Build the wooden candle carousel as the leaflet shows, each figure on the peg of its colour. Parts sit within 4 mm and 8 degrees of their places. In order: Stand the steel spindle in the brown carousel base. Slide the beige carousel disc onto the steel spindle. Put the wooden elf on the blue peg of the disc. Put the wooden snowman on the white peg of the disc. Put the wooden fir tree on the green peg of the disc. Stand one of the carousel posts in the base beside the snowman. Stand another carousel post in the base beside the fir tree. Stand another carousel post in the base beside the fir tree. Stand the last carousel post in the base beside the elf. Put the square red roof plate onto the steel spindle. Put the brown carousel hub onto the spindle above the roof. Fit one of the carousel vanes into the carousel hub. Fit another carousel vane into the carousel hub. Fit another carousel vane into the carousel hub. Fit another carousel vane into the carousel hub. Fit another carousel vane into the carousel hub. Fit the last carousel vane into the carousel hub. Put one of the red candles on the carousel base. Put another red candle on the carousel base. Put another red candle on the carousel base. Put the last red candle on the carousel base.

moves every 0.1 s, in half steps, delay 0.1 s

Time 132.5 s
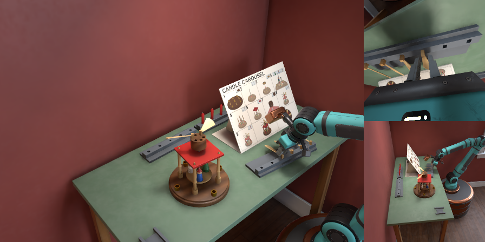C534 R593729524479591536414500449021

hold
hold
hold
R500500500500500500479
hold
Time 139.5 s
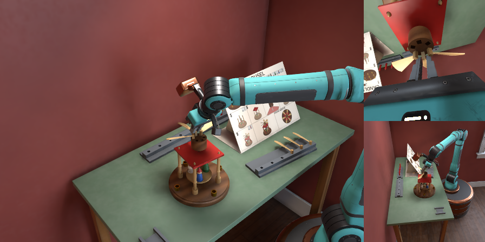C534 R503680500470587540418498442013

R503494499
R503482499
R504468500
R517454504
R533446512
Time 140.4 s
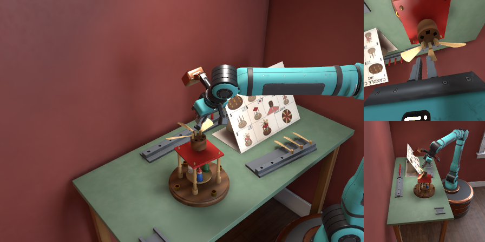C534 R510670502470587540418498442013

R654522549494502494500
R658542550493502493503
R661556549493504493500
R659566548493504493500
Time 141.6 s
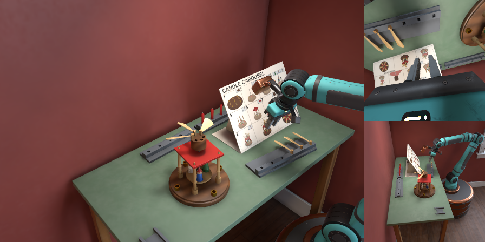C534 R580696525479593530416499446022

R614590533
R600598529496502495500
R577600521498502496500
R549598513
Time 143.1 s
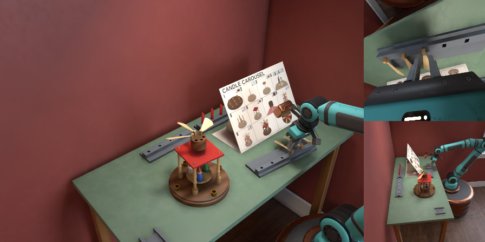C534 R605727531484595526415500448022

R497500501
hold
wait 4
R500508500498502499500
R500518500498502496500
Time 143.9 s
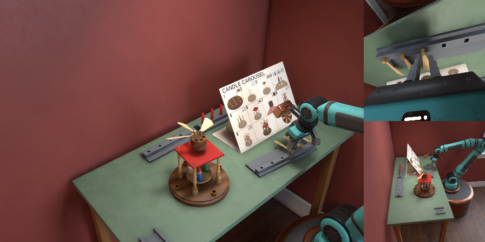C534 R605727531484595526415500448022

R500524500
R500522500
R500516500
R501508498
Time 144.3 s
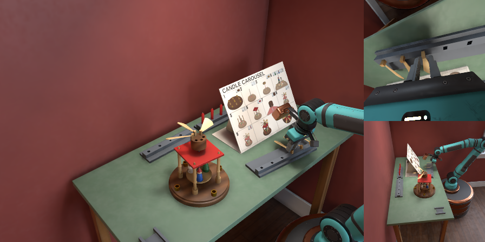C534 R605730532486596526414501449022

hold
hold
R500498500500500500478
hold
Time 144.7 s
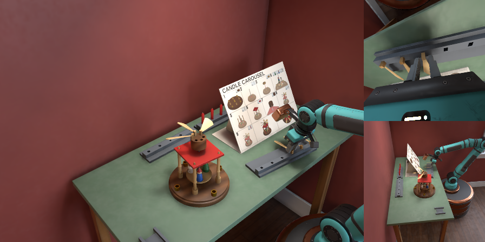C534 R605731531486596526414501449022

hold
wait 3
R500486500
R499472502
R497450501
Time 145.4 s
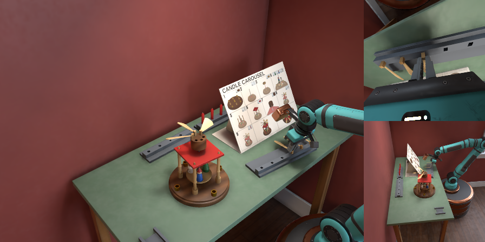C534 R605731531486596526414501449008

R489438498500498500500
R466426490498488496500
R439422480498474492500
R409418467498446482500
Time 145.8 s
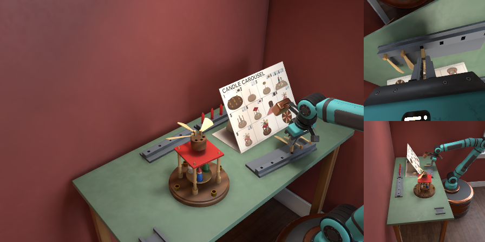C534 R603722531486596525415502448008

R391418458496420473500
R385418454492396468500
R386422452487382468500
R387424453485376469500
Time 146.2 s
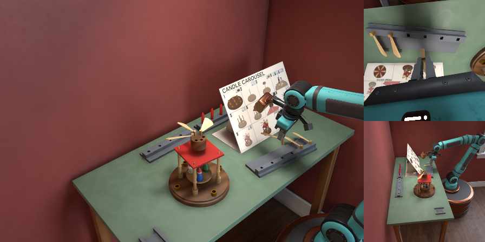C534 R588710526490597520439510421008

R390426453482372472500
R390428453482372476500
R390428453479372481500
R390428453476372485500
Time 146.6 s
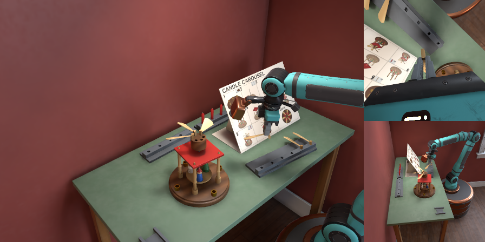C534 R571698519498600508504508400008

R390428453473370487500
R390428453470370490500
R391428451468372494500
R391428451467372500500
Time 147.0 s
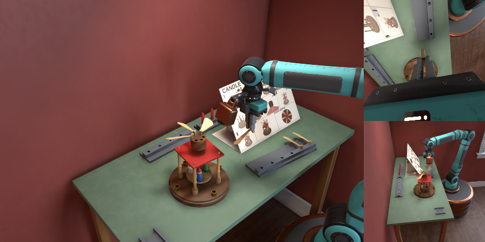C534 R554687511505600496567494426008

R391430451465374503500
R389432450462374507500
R389436447461378508500
R389442447462388511500
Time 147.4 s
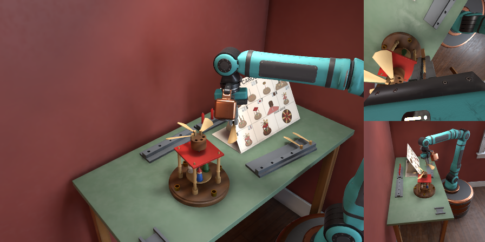C534 R537676504512598484598486488008

R393452445466404512500
R403470447472426510500
R418492447480448509500
R437516454487468506500
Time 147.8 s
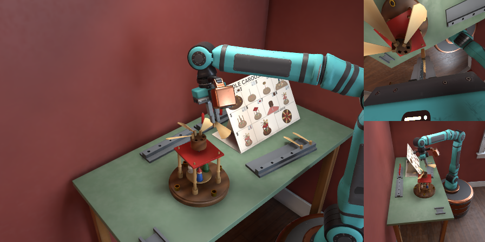C534 R519668496518595474590494544008

R455532463492482505500
R475536477
R489532488
R499520497
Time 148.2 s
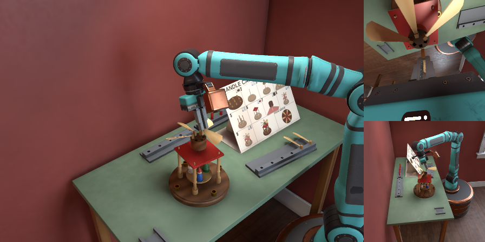C534 R510672489520594472583499556008

hold
hold
hold
hold
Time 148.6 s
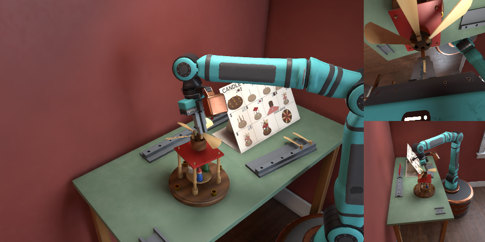C534 R510675489520594471582500557008

hold
hold
R506496499
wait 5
R503502499
R503508502
R503512502
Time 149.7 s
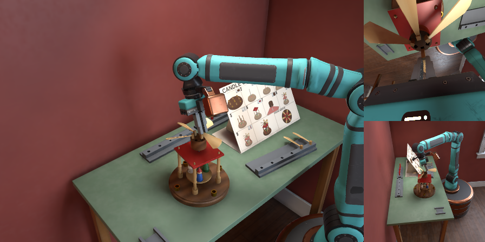C534 R510674489520594471582500557008

R503512502
R503508499
hold
hold
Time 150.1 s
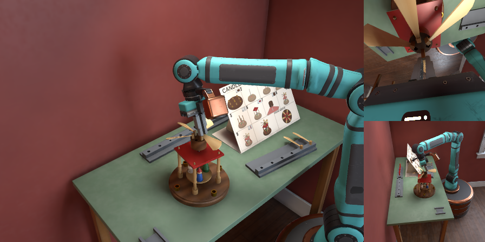C534 R510677489520594471582500557008

hold
R503506499500504500500
R502512497500508500500
R500516496500510500500
R500514496500510500500
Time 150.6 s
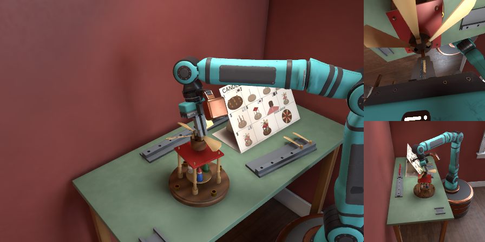C534 R510678489520594471583500555008

hold
hold
R503500499
hold
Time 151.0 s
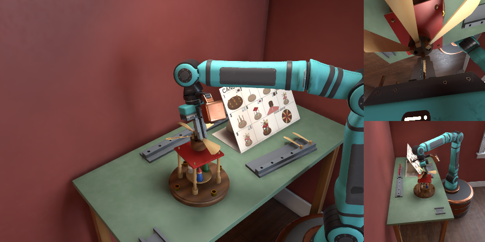C534 R510680488519594470586499552008

hold
R503498499500500500510
R503498499500500500505
hold
hold
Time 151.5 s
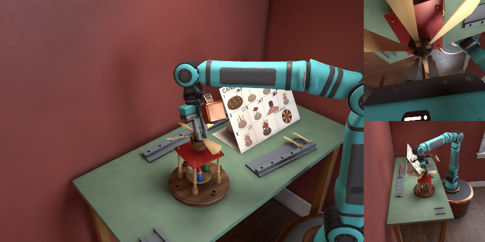C534 R510680488519594470586499552012

R503490499
R503476499
R511458502502502501500
R525440509503504499500
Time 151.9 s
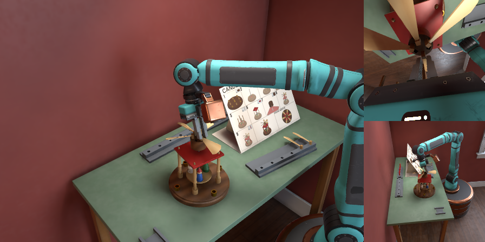C534 R510679488519594470586499552013

R546434518506510499500
R566438526508520495500
R591458535513538494500
R614488548523562491500
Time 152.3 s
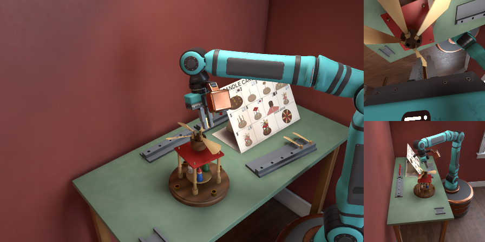C534 R516669491518594472589497546013

R631518559529588488500
R640540564536608488500
R640554567538622489500
R640562567539628492500
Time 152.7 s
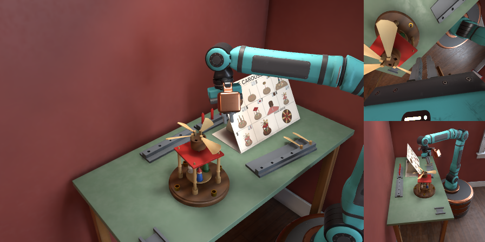C534 R536672500512597479599487500013

R639568566535632497503
R637572565533632500500
R635574564530632505500
R632574564528632508500
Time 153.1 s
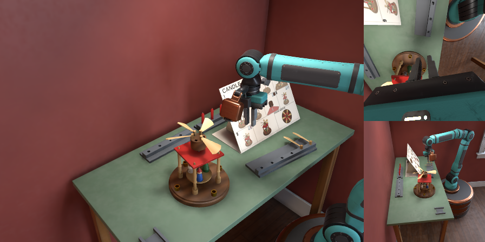C534 R557683510505600492574491433016

R632576564526634515504
R632576564524634518500
R632578564522634521500
R632578564519632526500
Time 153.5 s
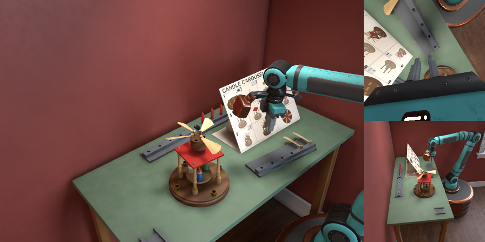C534 R578695521496600505510505401020

R629576562515628529500
R622574558514618530500
R614572555509606530503
R609570552507586526500
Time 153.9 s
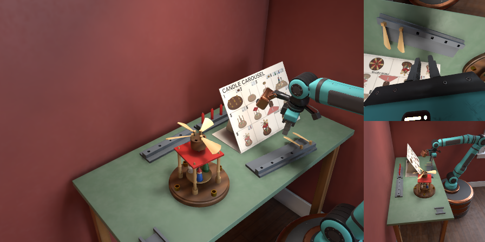C534 R598707530489598517443508418020

R603570550506568520500
R587572539505546515500
R565574528505530508500
R540564516
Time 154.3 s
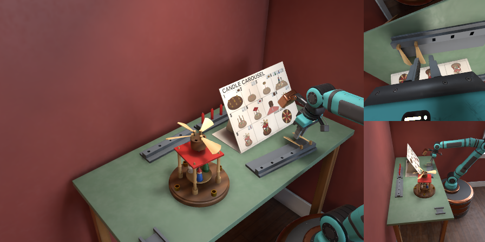C534 R613719537484596525417501444023

R521550509502506501500
R509530504
R503514502
hold
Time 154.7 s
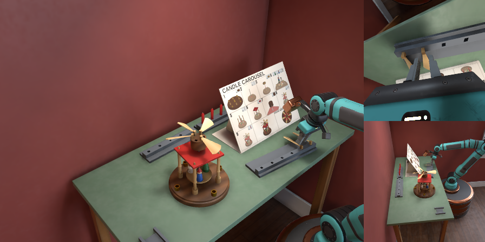C534 R617726539485595526414500448023

hold
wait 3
R499500502
R497500501
hold
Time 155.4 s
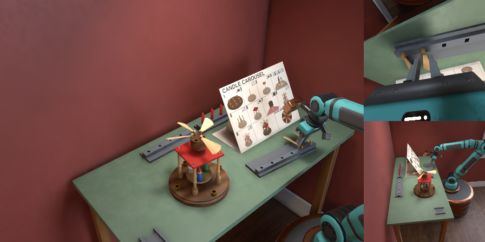C534 R617727539485595526415501448023

hold
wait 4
R503510499
R503518499498502499500
R504524498
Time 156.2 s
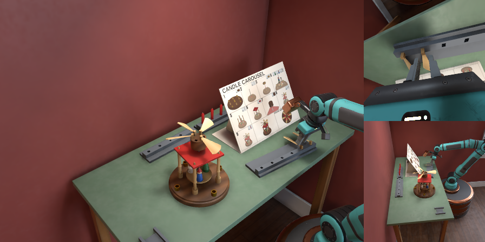C534 R617727539485595526415501448023

R501522498
hold
R501508498
hold
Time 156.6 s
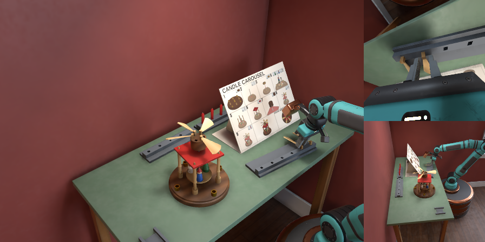C534 R617731539485596526414501449023

R500500500500500500477
hold
hold
hold
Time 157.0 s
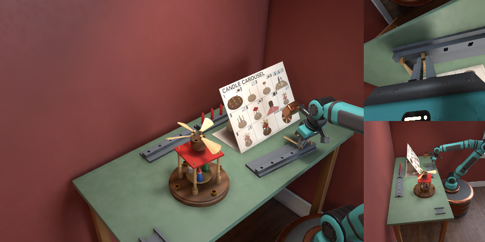C534 R617731538485596526414501449008

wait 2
R499484502
R499468502
R494448501
R486436496
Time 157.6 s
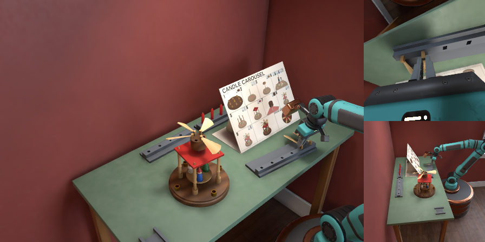C534 R617729539486596526414501449008

R459428486
R434426474
R411426464500498500500
R400428459498494499500
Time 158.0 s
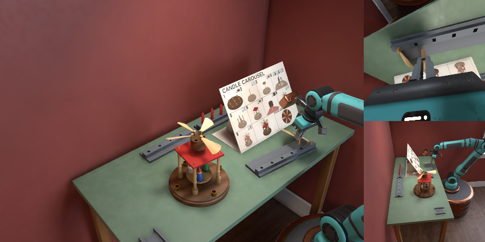C534 R610718536486596526414501449008

R391428455497486498500
R379424451494468494500
R367418445492446490500
R358412439489422488500
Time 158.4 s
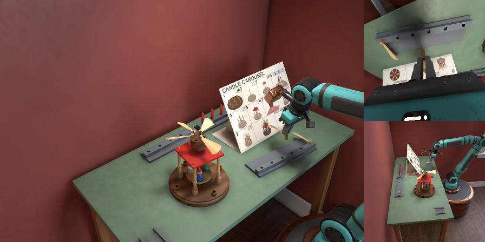C534 R593706530486596524419503441008

R354412434487402487500
R353410433486392489500
R354412432485386490500
R353412433484384495500
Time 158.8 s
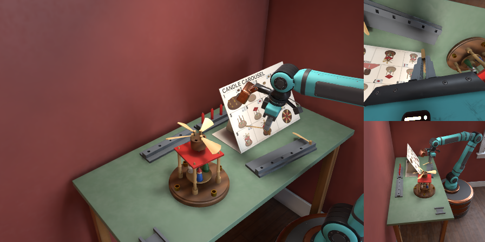C534 R571693520485598511458504409008

R353414433484384499500
R351414432484384506500
R350418429484384511500
R349420428485384516500
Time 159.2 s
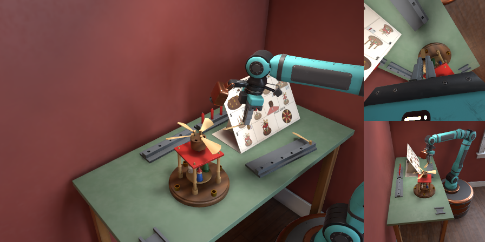C534 R548679510485599494519497402008

R349428428485386519500
R350438429486394522500
R358456432488406523500
R369482437490428520500
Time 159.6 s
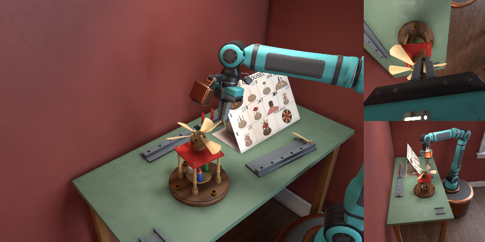C534 R524668499485596478572495431008

R387508446492448516500
R411530457493468510500
R435538468496482507500
R463538481
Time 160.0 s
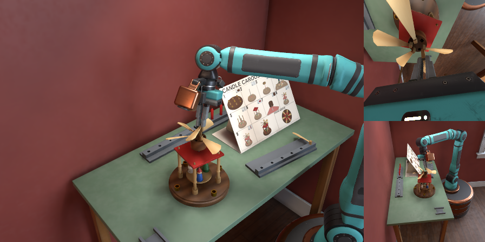C534 R507669490485594469589499454008

R483530489
R497518498499498502500
hold
hold
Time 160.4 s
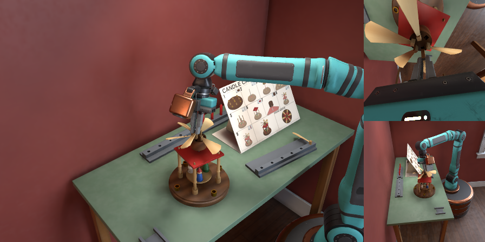C534 R503674488485594468590500456008

hold
R503498499
hold
hold
hold
R506496499
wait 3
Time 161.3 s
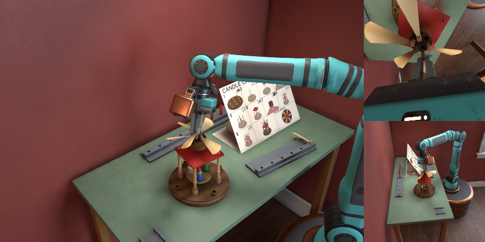C534 R503675489485594468590500456008

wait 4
R503500499
R501504498
R501508498
R501510498
R502510501
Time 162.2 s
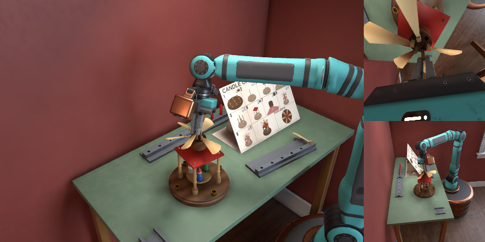C534 R503675488485594468590500456008

R503508499
hold
R503502499
hold
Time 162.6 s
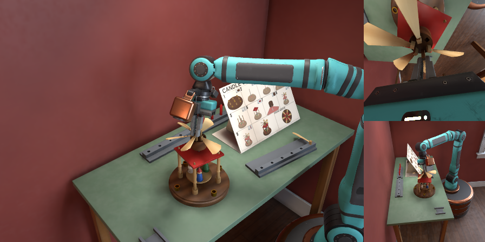C534 R503677488485594468590500456008

hold
R503506499500502500500
R503512499498504499500
R503516499498506499500
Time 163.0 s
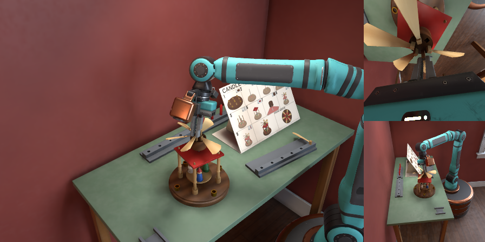C534 R503678488485594468590500456008

R503512499
R503508499
R503502499500502500500
hold
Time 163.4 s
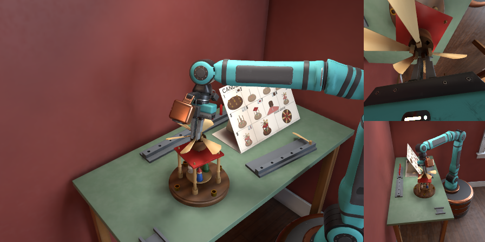C534 R503680488485593468589499454008

hold
hold
R503498499500500500510
R503498499500500500505
hold
